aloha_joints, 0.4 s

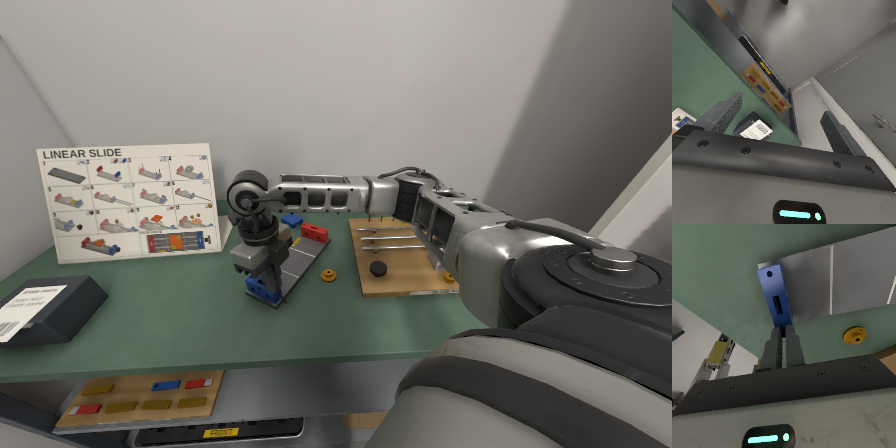R joints 72 43 -73 104 -97 98 38, 419 -174 65, -9 2 -100, 36 -93 -6, 7. L joints -35 134 53 96 125 -94 39, 420 262 301, 0 0 -100, 0 100 0, 110. Torso joints 436. Base. Head -43 36. Camera 103 -60 445, 59 -55 -59, -68 -73 0
[-0.618, 2.331, 0.925, 1.671, 2.180, -1.637, 0.672, 1.00, 1.248, 0.753, -1.279, 1.815, -1.691, 1.717, 0.656, 0.07, 0.436, 0.000, 0.000, 0.000, -0.749, 0.628]

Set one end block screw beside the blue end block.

[-0.618, 2.331, 0.925, 1.671, 2.180, -1.637, 0.672, 1.00, 1.253, 0.754, -1.275, 1.817, -1.689, 1.720, 0.659, 0.00, 0.436, 0.000, 0.000, 0.000, -0.749, 0.628]
